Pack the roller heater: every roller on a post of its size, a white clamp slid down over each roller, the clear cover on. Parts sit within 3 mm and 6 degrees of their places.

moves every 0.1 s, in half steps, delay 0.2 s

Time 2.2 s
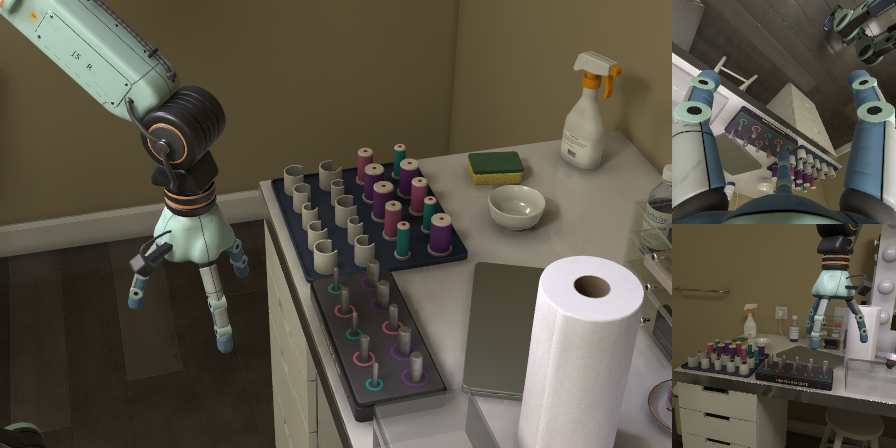C536 R457721506501600500455500590142t500418647i571541647m429541647e387613532

hold
B504500498
B513501493
B525502487
B538502481
B549502475
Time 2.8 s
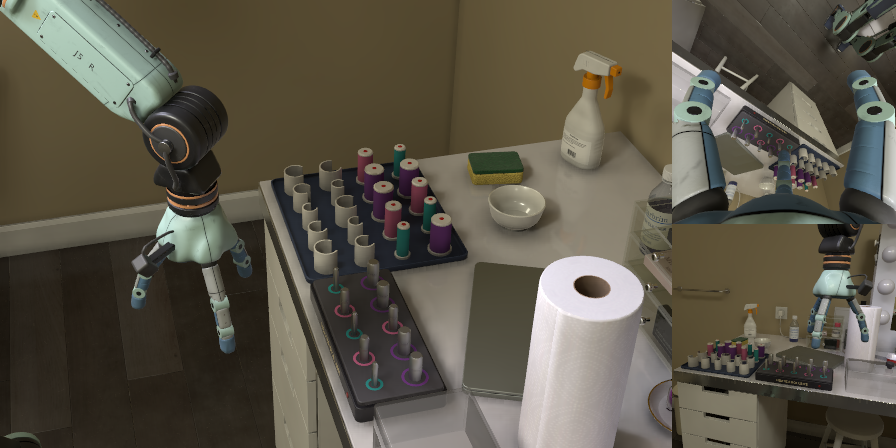C536 R459720506501600500457500590142t500418647i571541647m429541647e389613533

B556502471
B561502468
B563502467
B563503467
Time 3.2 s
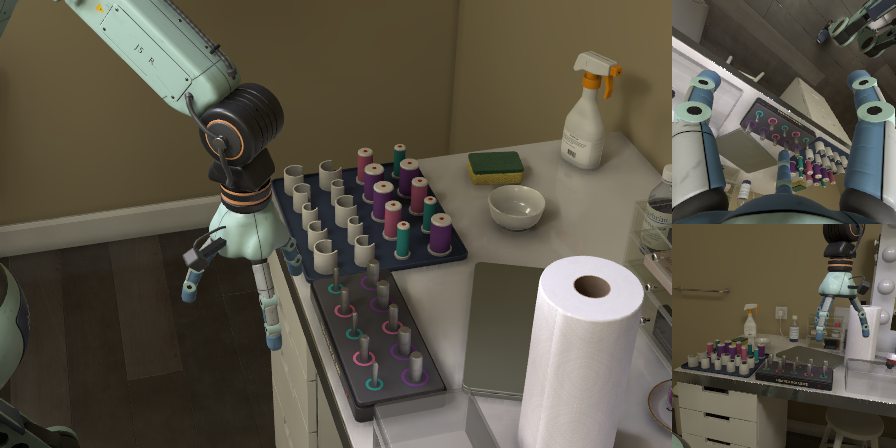C536 R476721508501600500464500593142t500418647i571541647m429541647e406613539

B560503468
B554502472
B545501476
B535501482
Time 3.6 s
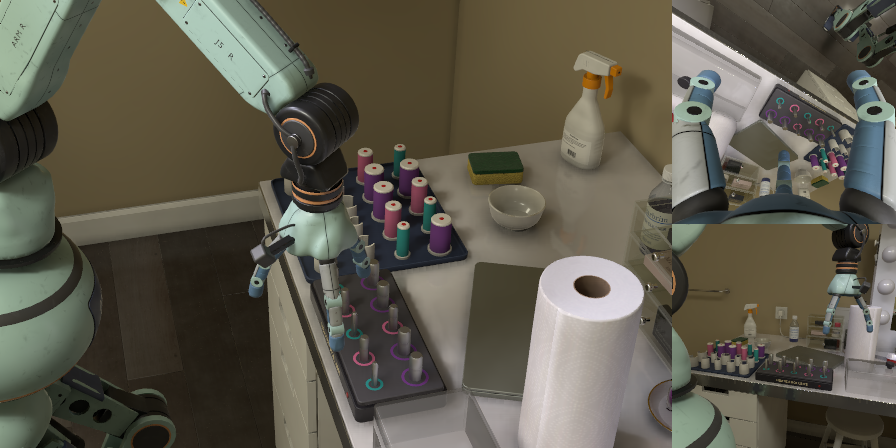C536 R496721508500600500473500596142t500418647i571541647m429541647e429613546

B523501488
B510501494
hold
hold
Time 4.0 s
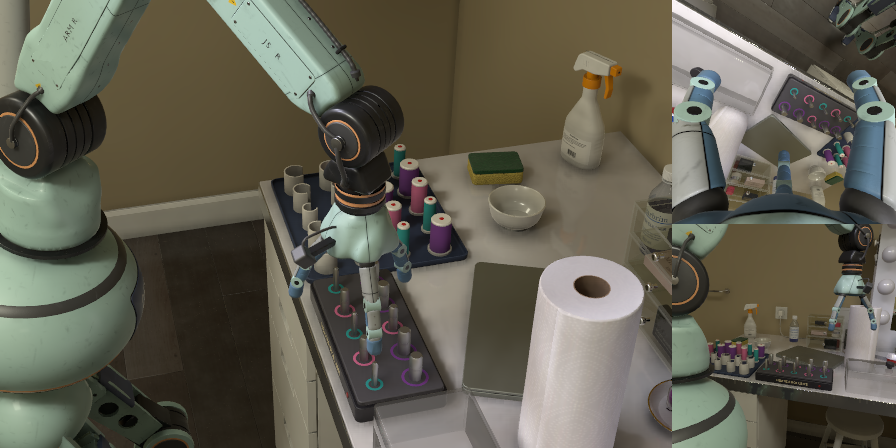C536 R506721507500600500478500598142t500418647i571541647m429541647e444613548

hold
hold
hold
hold
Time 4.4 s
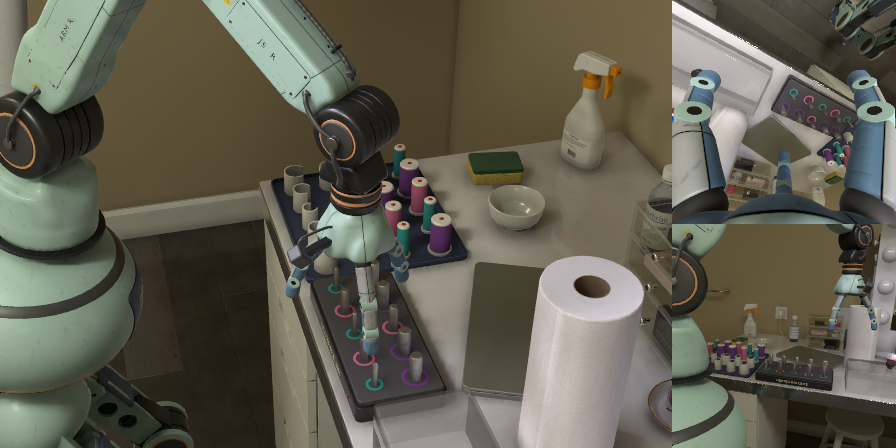C536 R505721506501600500478500598142t500418647i571541647m429541647e444613549

hold
R506500517500502500500t500509500i492495500m508495500
R512500539500506500500t500512500i490494500m510494500
R520500572500514500500t500511500i490495500m510495500
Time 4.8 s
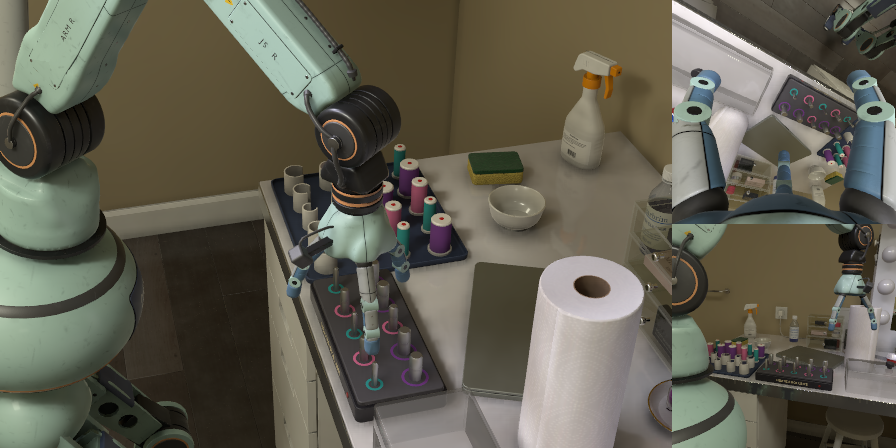C536 R505721507501600500478500598142t500418647i571541647m429541647e444613549

R528500600500524500500t500508499i491495499m509495499
R534502617500532500500t500506500i491495500m509495500
R537502623500534500500t500505500i491494500m509494500
R538504624501534502500t500506500i490494500m510494500
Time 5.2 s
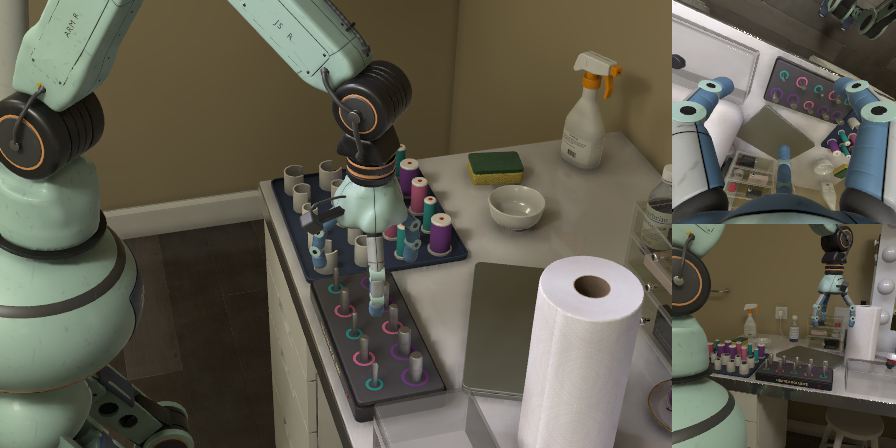C536 R511721524500600499492501600117t500433647i557533647m443533647e444612554

R535504624503536501500t500507500i490494500m510494500
R537504625502536499500t500508500i490495500m510495500
R538504624502534499500t500508500i490494500m510494500
R538508624502534499500t500508500i490494500m510494500
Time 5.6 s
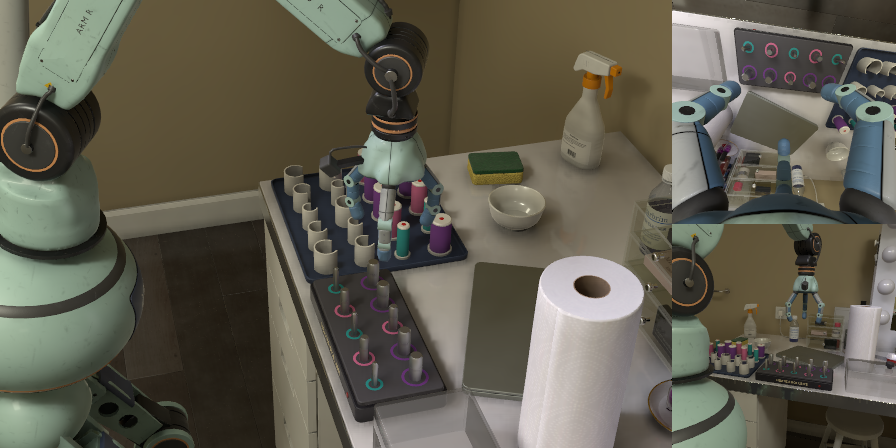C536 R518722552500600499518501598094t500440647i546526647m454526647e446612563

R535508619502534499500t500508500i490494500m510494500
R529506602502530499500t500509500i489494500m511494500
R524504577502522499500t500511500i489494500m511494500
R515504547502514499500t500512500i495497500m505497500
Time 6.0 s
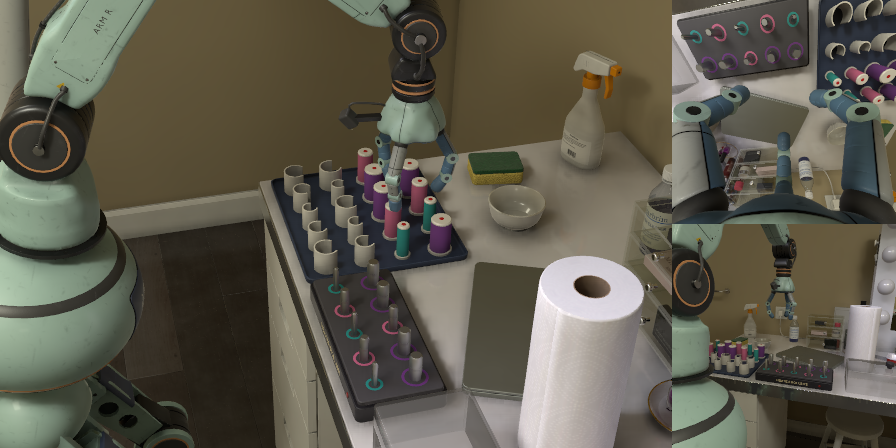C536 R526723578500600499542501591069t500450647i534520647m466520647e451615572

R507502519t500512500i495497500m505497500
Rt500512500
Rt500503499i494496498m506496498
Rt500511496i483490493m517490493
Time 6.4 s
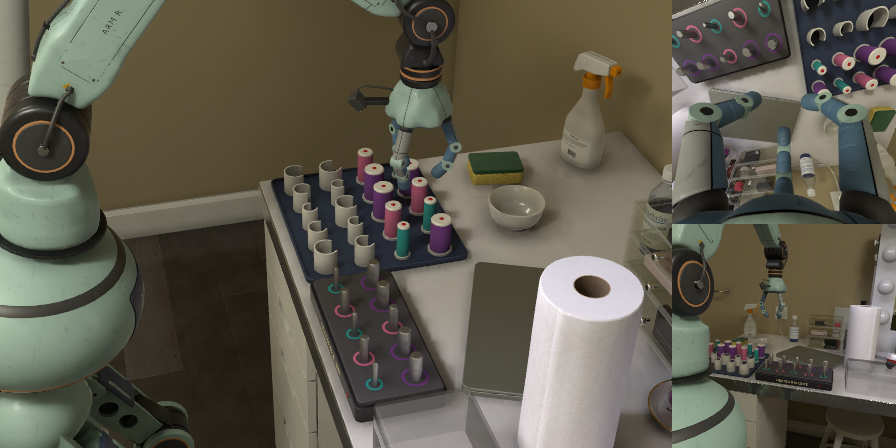C536 R529723587500600500550500587047t500465647i526515647m474515647e454617576

Rt500504499i495497498m505497498
Rt500512497i489494495m511494495
Rt500497502i506504503m494504503
Rt500497502i509505504m491505504
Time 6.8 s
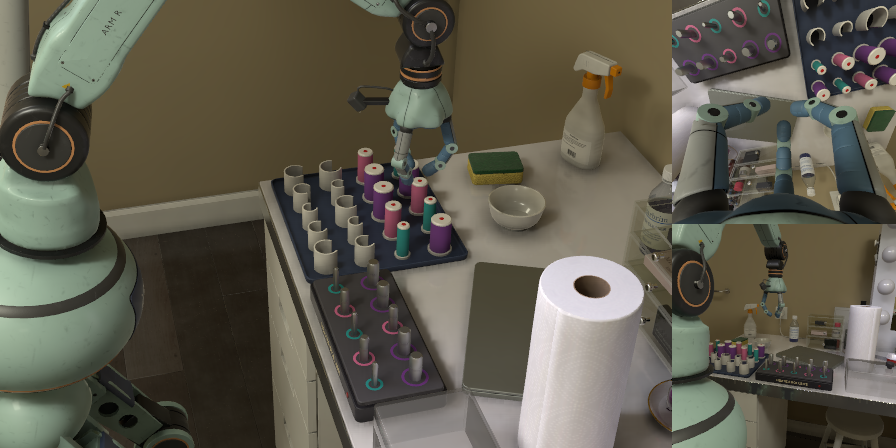C536 R529723587500600500550500587025t500474645i515509643m485509643e454617576

Ri510506504m490506504
R499502503t500503501i503502502m497502502
R499510514t500505498i492496497m508496497
R498524532t500503500i498499500m502499500
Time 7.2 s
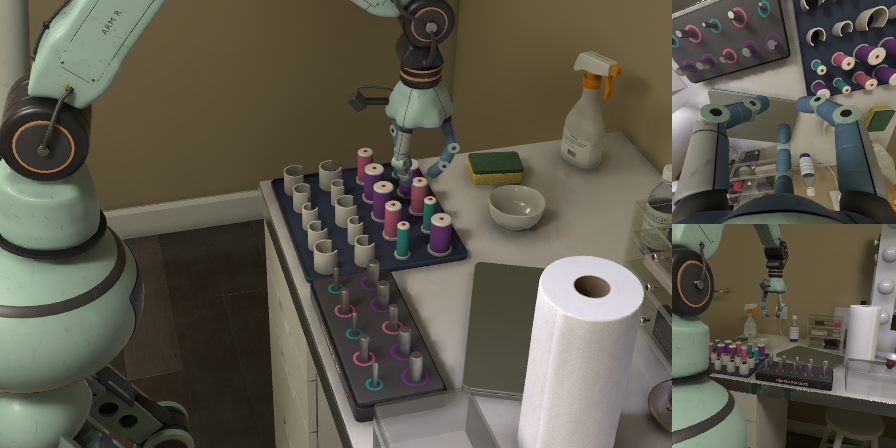C536 R529723587500600500550500587037t500472646i522513646m478513646e454617576

R496548559500498500500t500508497i490494495m510494495
R496570578500494500500t500498501i502501501m498501501
R496592578500492500500t500498501i503502502m497502502
R497602568500492500500i506503503m494503503
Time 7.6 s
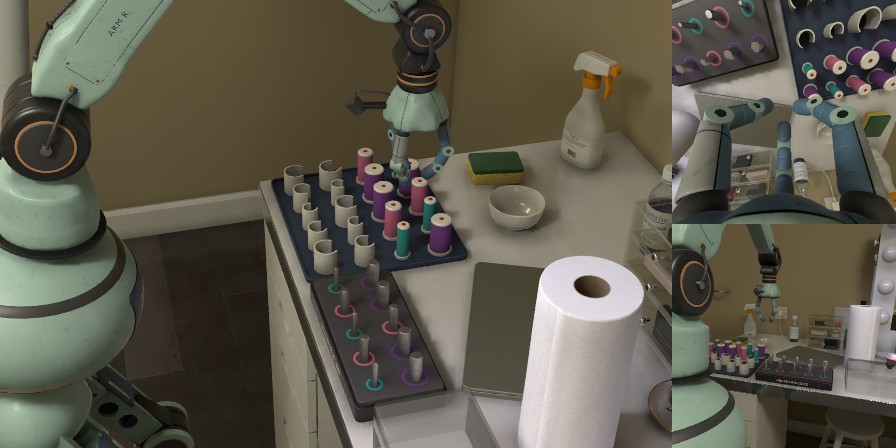C536 R528731596500600500549500587022t500479645i516509644m484509644e456620579

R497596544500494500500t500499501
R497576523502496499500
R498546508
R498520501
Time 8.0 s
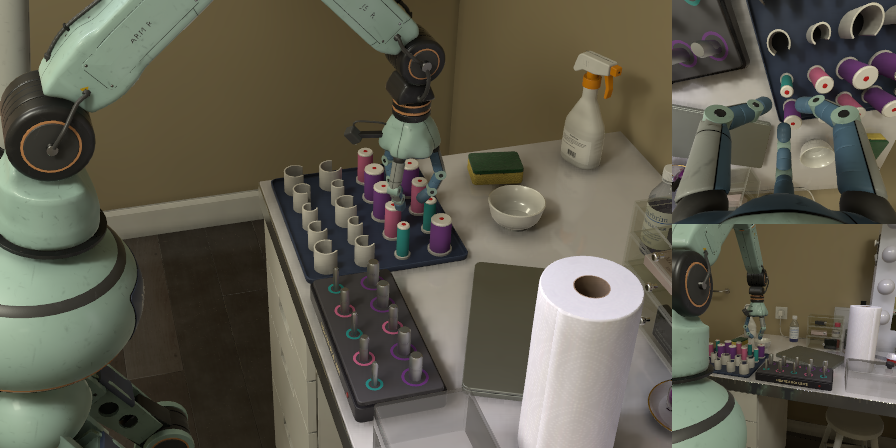C536 R527752609500600499544501590032t500476647i520512647m480512647e466630587

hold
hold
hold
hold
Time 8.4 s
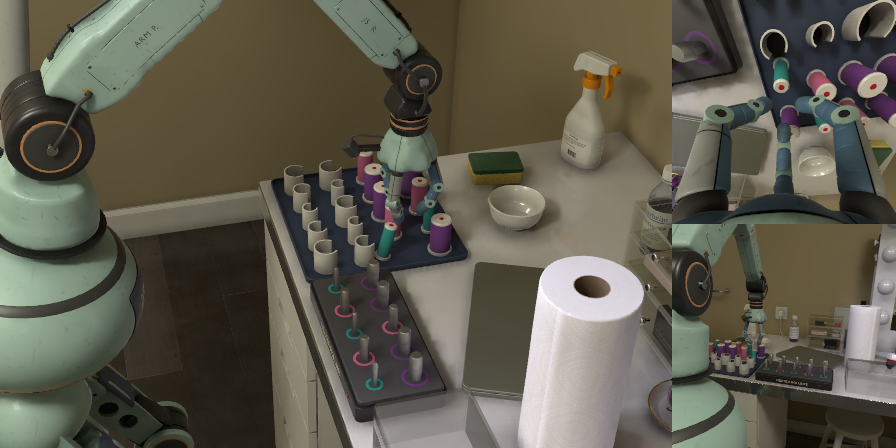C536 R527756609500600500544500590032t500476647i521512647m479512647e468633588

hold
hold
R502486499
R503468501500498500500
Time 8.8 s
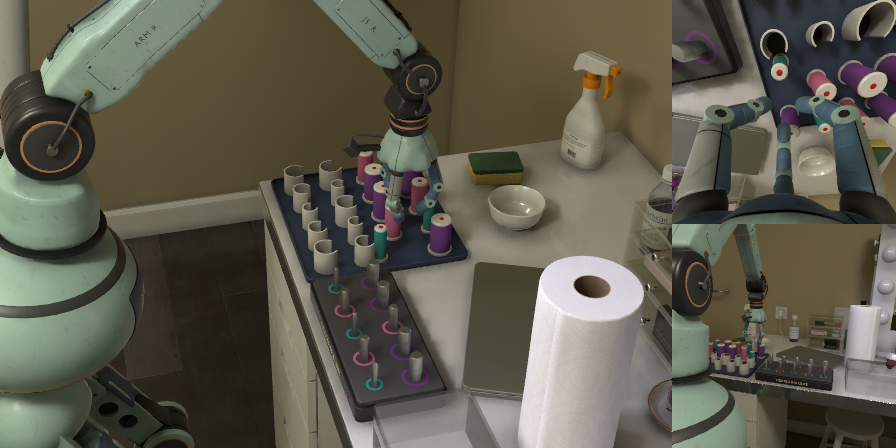C536 R527756609500600500544500590032t500476647i521512647m479512647e468633588

R507446503500496500500
R512434504500492500500
R529436506500488500500
R546446510500482500500
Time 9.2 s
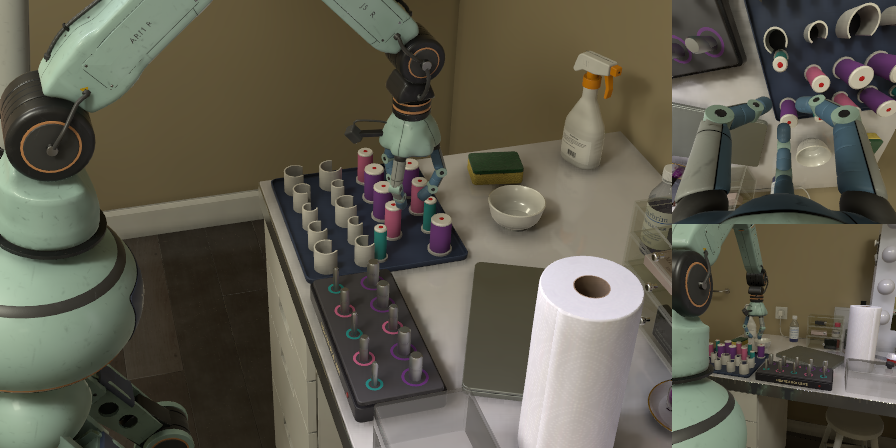C536 R528747609500600500542500591032t500476647i521512647m479512647e466630587

R556470515498482501500
R556490515500484500500
R538500509500490500500
R518500503500496500500
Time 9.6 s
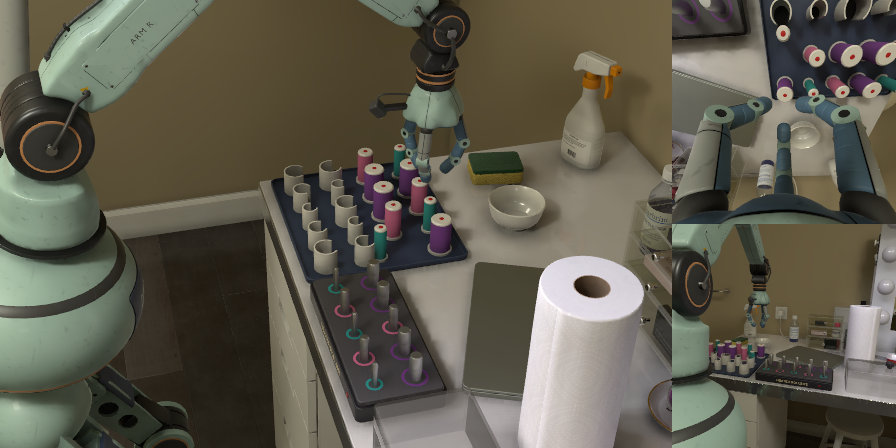C536 R538738612500600500530500595032t500476647i521512647m479512647e466630587

hold
hold
hold
hold
hold
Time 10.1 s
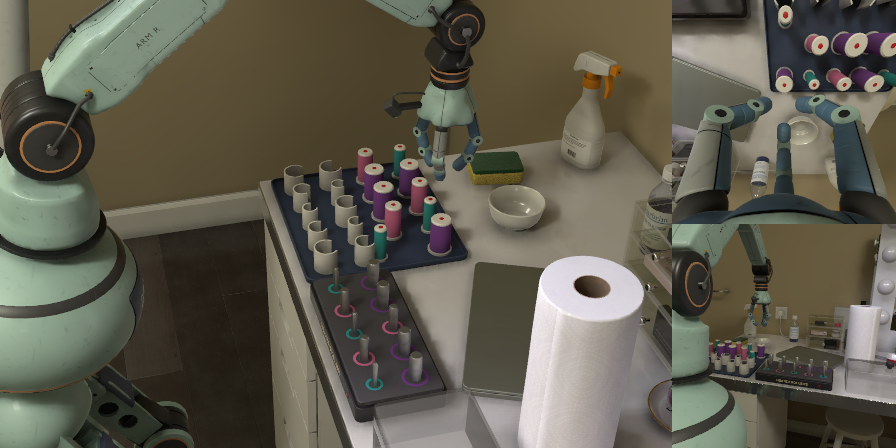C536 R542738613500600500527500596032t500476647i521512647m479512647e469634588

R487506498500498500500
R473510493
R449520489500496500500
R427530484500494500500
R416544481500492500500
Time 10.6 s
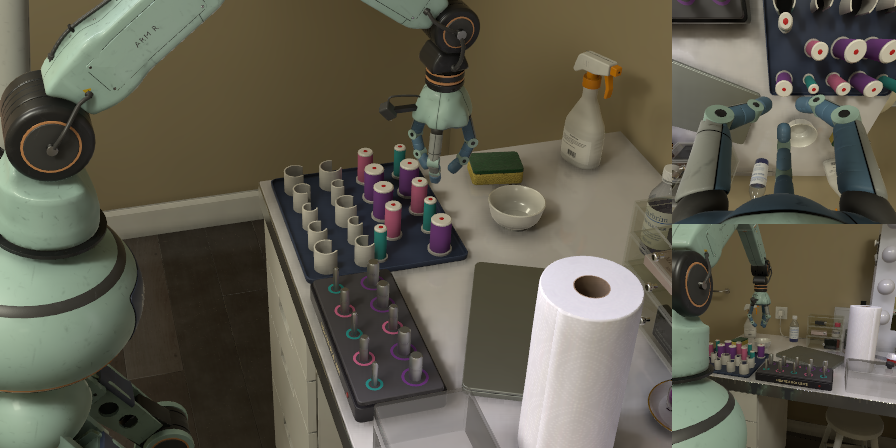C536 R539739612500600500527500596032t500476647i521512647m479512647e468633588

R419554482500492500500
R440556485501492502500
R464550491501494502500
R484534496
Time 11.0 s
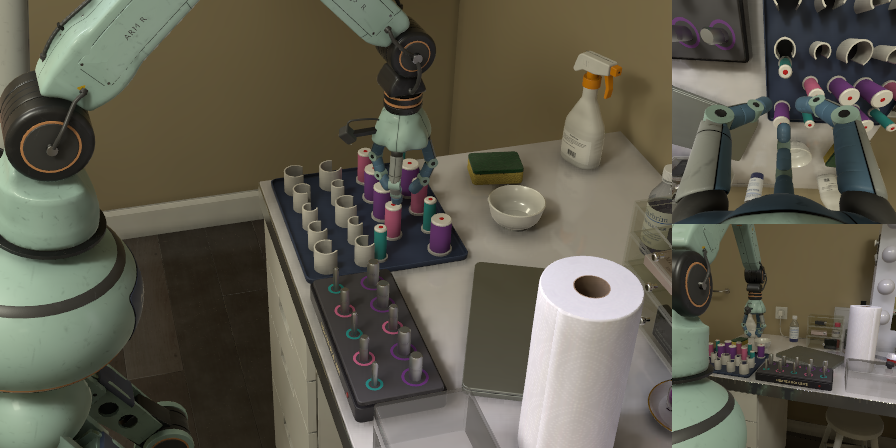C536 R522748608501600500521500598032t500476647i521512647m479512647e462626587

R495516499
R500504500
hold
hold
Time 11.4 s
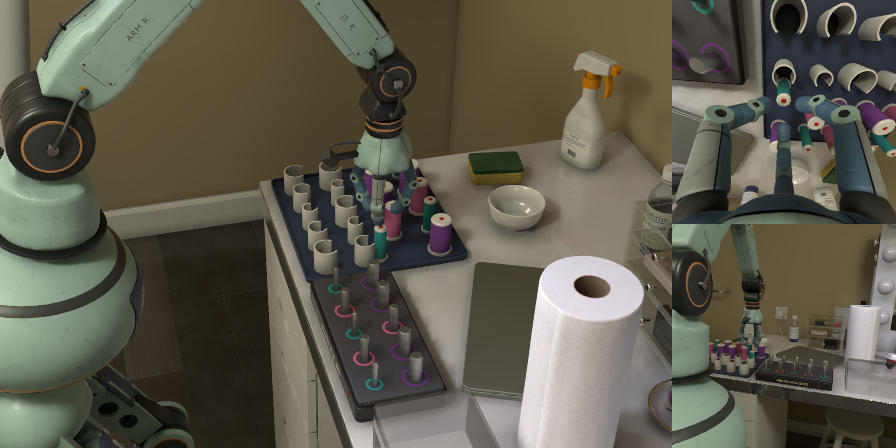C536 R517756607500600500519500598032t500476647i521512647m479512647e464628587

R500500500
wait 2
R500516500
R502534499
R502548499
R500552500t500506500i495498500m505498500
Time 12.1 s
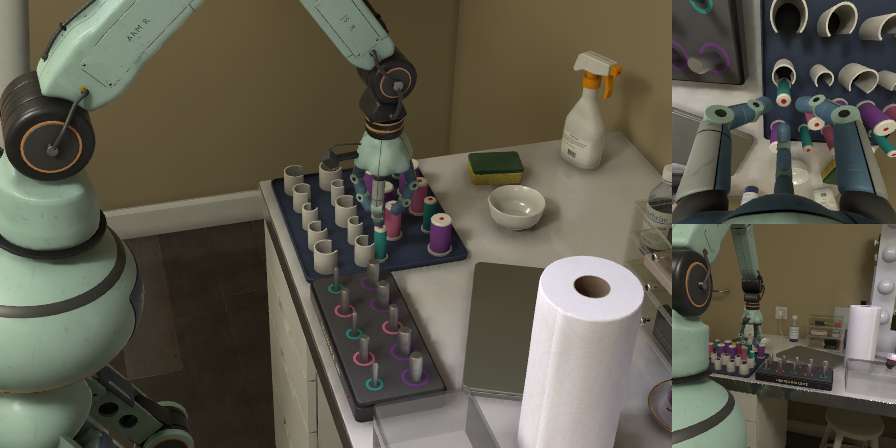C536 R517757607500600500519500598032t500476647i521512647m479512647e464629587

R500538500
R500522500t500506500i495497500m505497500
Rt500506500i495497500m505497500
Rt500506500i495497500m505497500
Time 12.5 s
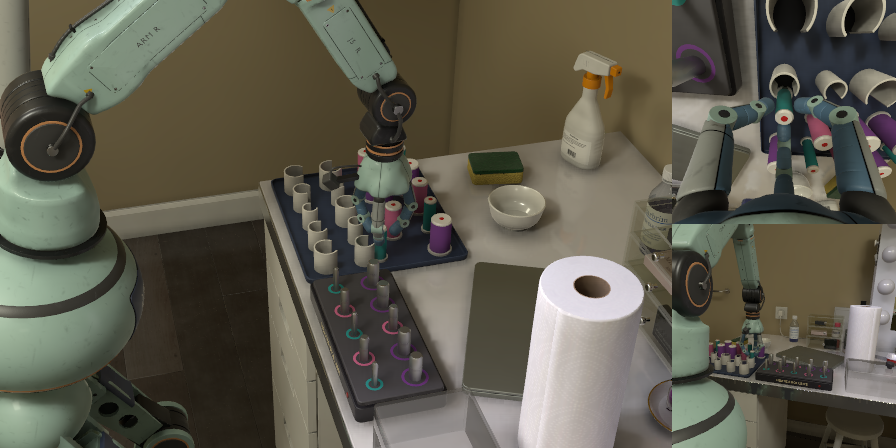C536 R518767607500600500519500598025t500480647i518511647m482511647e469635589

Rt500506500i495497500m505497500
Rt500504498i495497497m505497497
Rt500507495i489493493m510494493
Rt500511493i485491490m515491490
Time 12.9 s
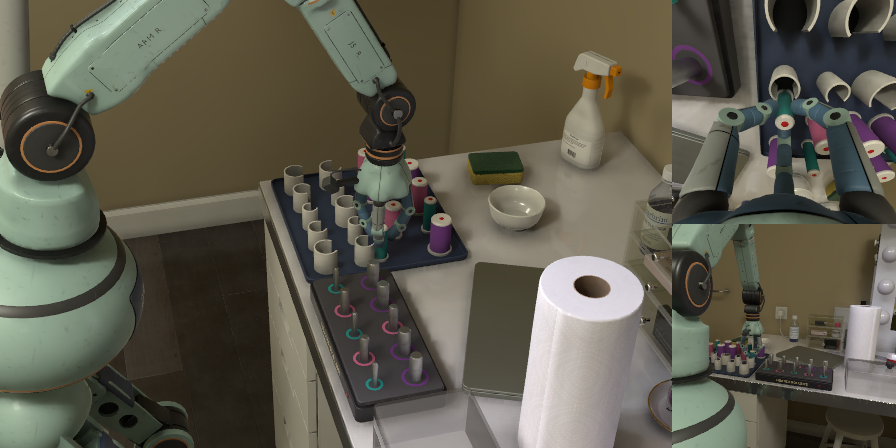C536 R518768607500600500519500598017t500485648i515509648m485509648e470635589

R500498500i486492492m514492492
R500484500
R500466500i487492493
R500436500
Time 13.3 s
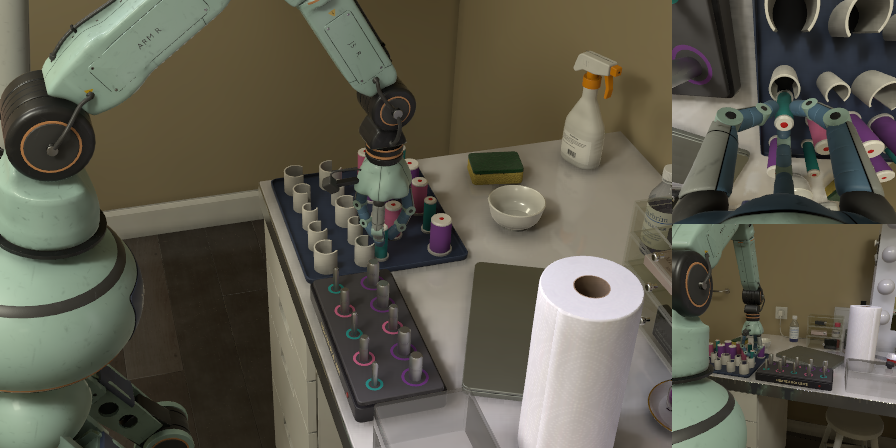C536 R518768607500600500519500598015t500485646i513508646m486508646e470635589

R500412496
R498414462
R495438423
R495462395
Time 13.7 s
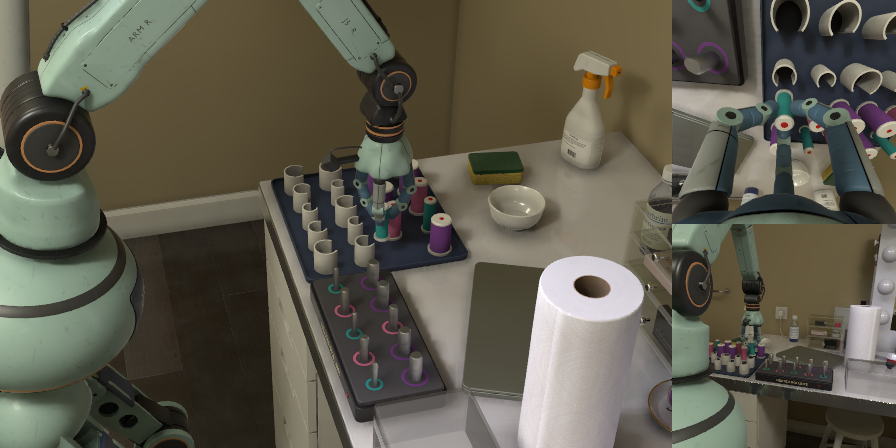C536 R518755607500600500519500598015t500485646i513508646m486508646e463627587

R493480385
R492490383
R493494380
R493496380
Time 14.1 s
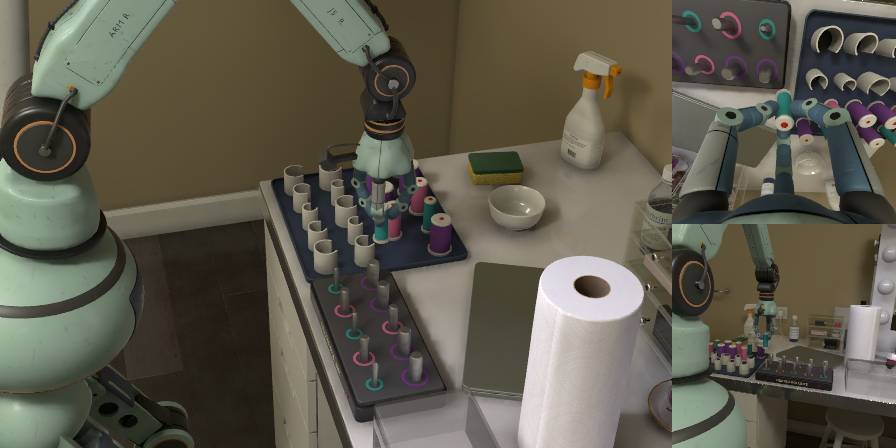C536 R516745586500600501519499598015t500485646i513508646m486508646e457620576

R493498380
R494500382
R494500379
R493500380
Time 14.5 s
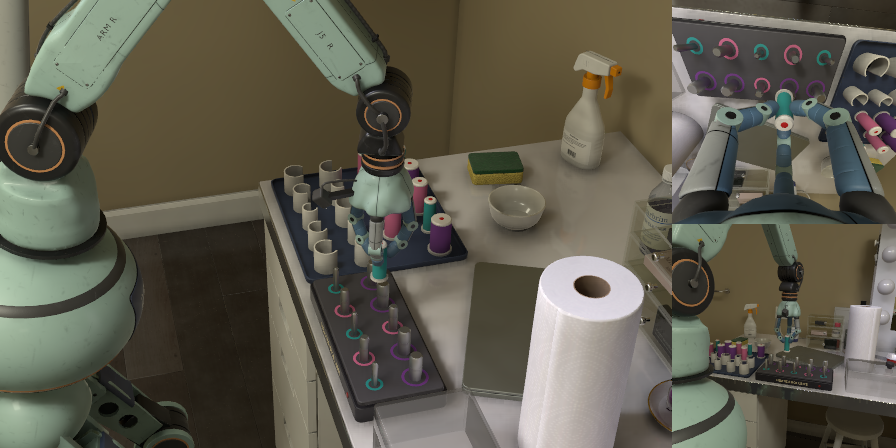C536 R515744560500600501519499598015t500485646i513508646m486508646e456618566

R491500386
R496504404
R497506427
R498506462
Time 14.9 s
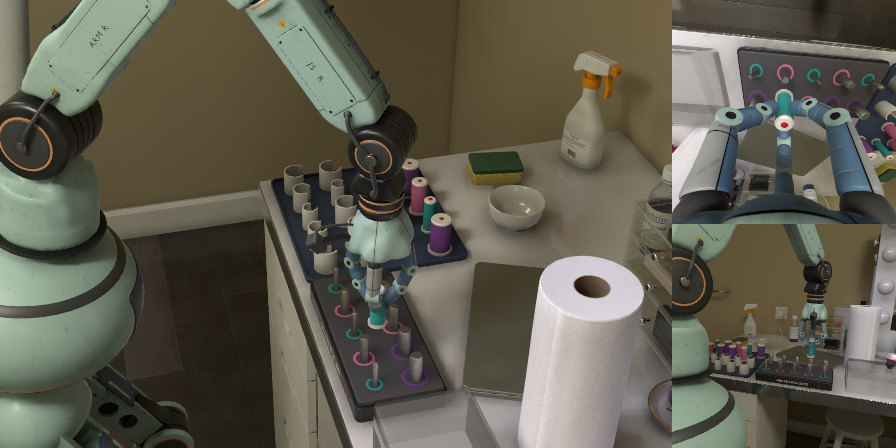C536 R513744534500600501519499598015t500485646i513508646m486508646e456620555

R499506487
hold
R500502500
hold
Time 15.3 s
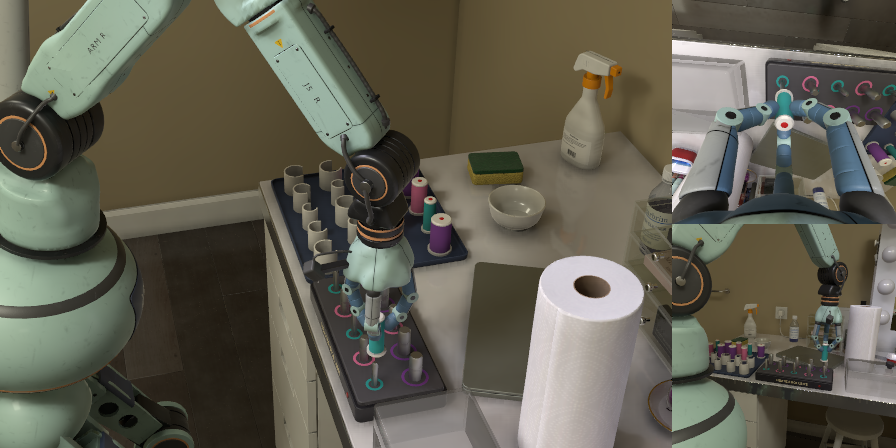C536 R513746524500600500519500598015t500485646i513508646m486508646e457621550

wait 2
R499508498
R498516497
R498524497
R499532498t500510495i487492492m514494493
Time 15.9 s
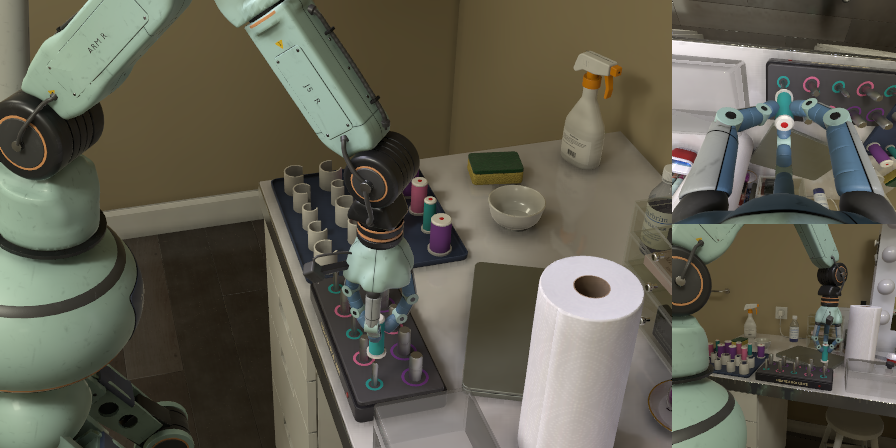C536 R513746523500600500519500598015t500485646i513508646m486508646e458622550

R500540500
R500546500
R500542500
R500532500
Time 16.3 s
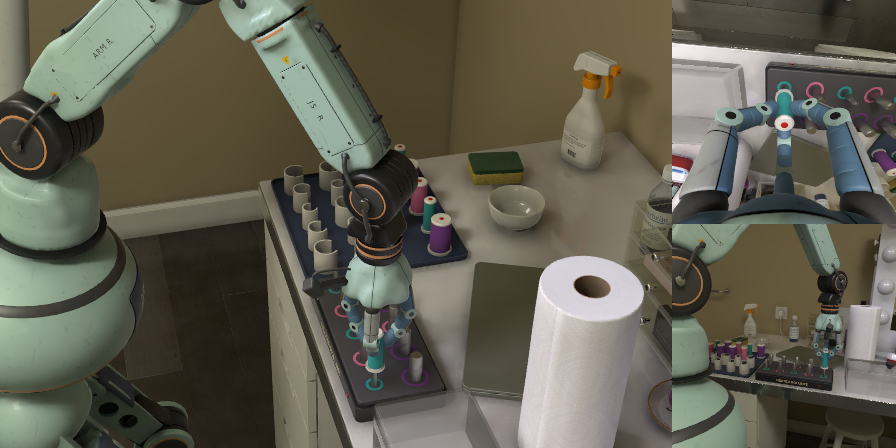C536 R513753523500600500519500598015t500485646i514508646m486508646e461625548

R500518500
R498510501
hold
hold
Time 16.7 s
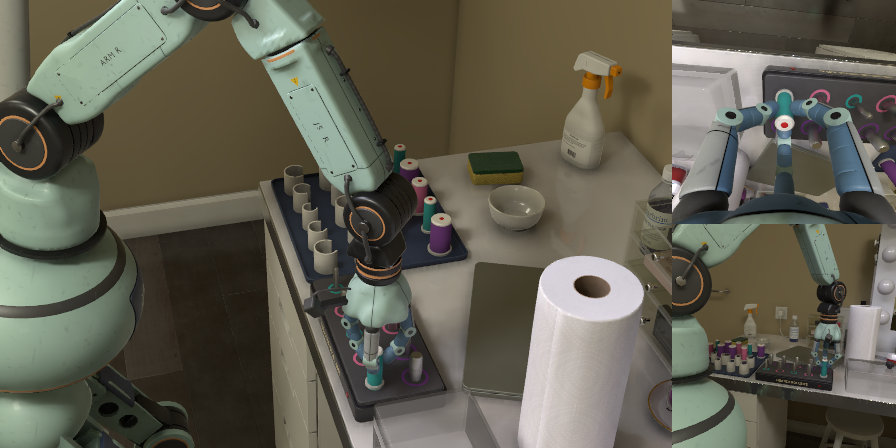C536 R513760523500600500519500598015t500485646i514508646m487508646e465629547

Rt500508497i490494495m510494495
R500498500t500503499i496498499m503498499
R500496500t500499500i501500500m499501500
R500492500
R500478500t500498499i502501499m498501499
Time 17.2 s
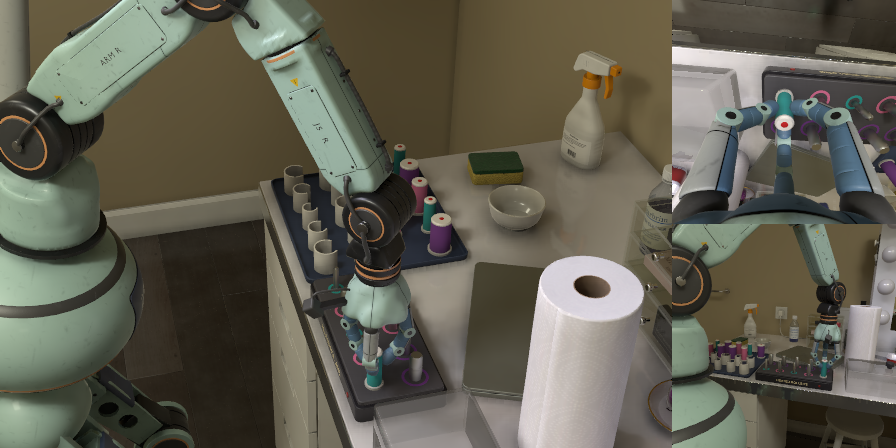C536 R512761523500600500519500598016t500485647i514508647m486508647e465629547

R500462504t500496500i503502500m497502500
R506444522t500485500i512507500m488507500
R515432544t500487500i511506500m489506500
R528450577t500491500m492504500
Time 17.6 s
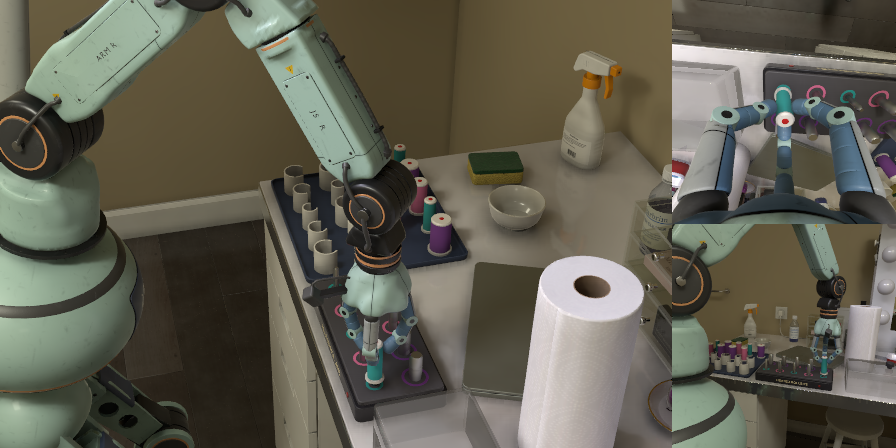C536 R513754524500600500519500598023t500481646i517510646m483510646e462626548

R538476608i503502500
R542492619
R544496623
R543498624
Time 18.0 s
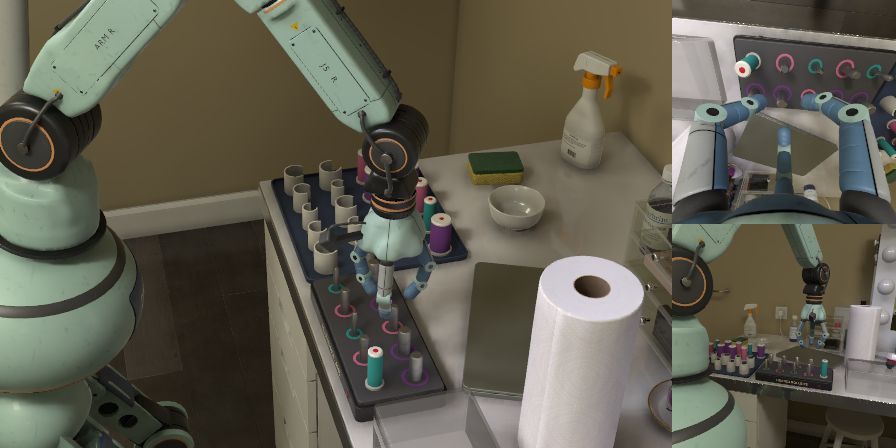C536 R519745543500600500519500598045t500469646i527515646m474515646e459621557

R542498622
R542500622
R543502621
R543504624
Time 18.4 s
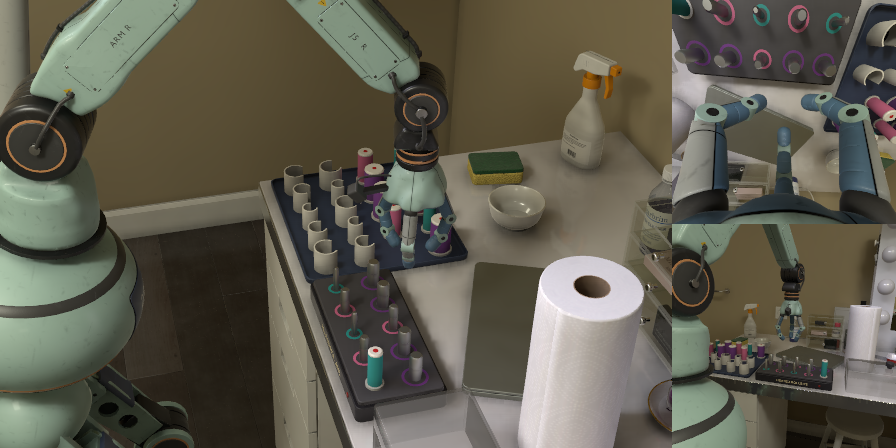C536 R528745570500600499519501598045t500469646i527515646m474515646e463624568

R541508620
R541518618
R540530612
R530544585
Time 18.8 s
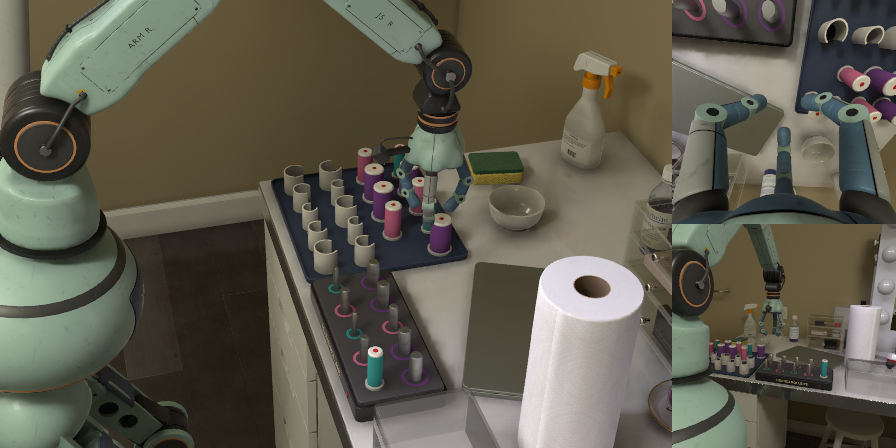C536 R537746597500600500519500598045t500469646i527515646m474515646e468631580

R519550554
R507536524
R501516506
R500504500
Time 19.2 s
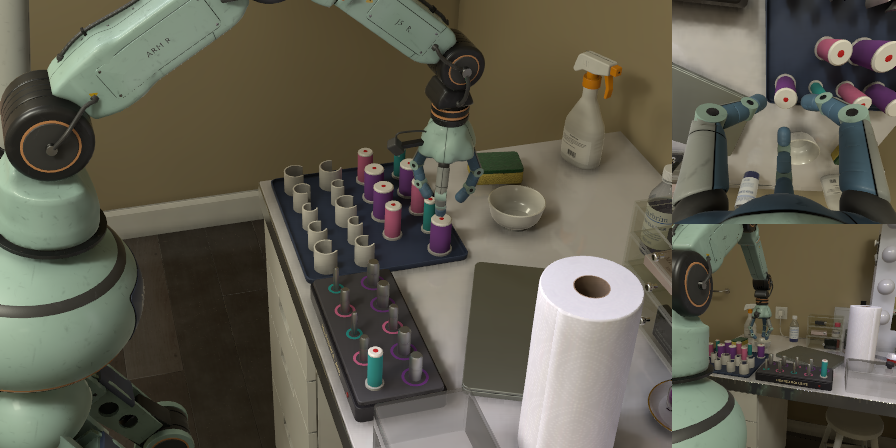C536 R543755613499600500519500598045t500469646i527515646m474515646e475642590

hold
hold
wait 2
R500518500
R502536499
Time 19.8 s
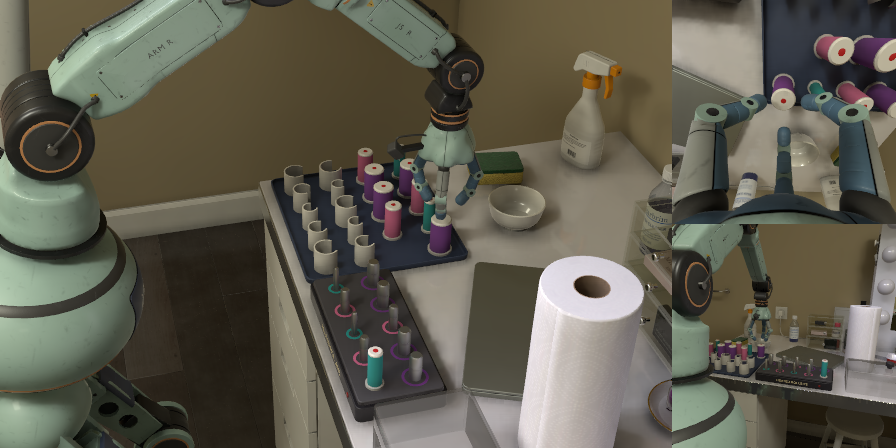C536 R543756613500600500519500598045t500469646i527515646m474515646e475643590

R501548497
R502550499t500505500i496498500m504498500
R500538500
R500522500499500498500t500505500i496497500m504498500
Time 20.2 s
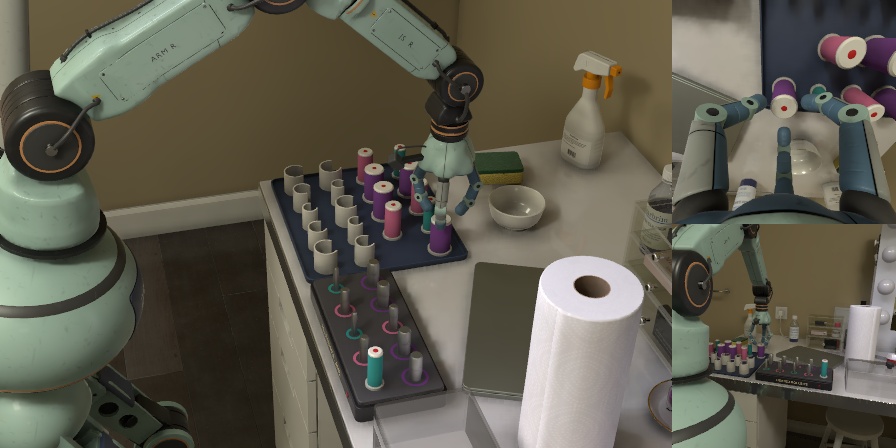C536 R543763613500600500519500598045t500469646i527515646m474515646e478647591

Rt500505500i496497500m504498500
Rt500505500i496497500m504498500
Rt500505500i496498500m504498500
Rt500499500i500500499m501499500
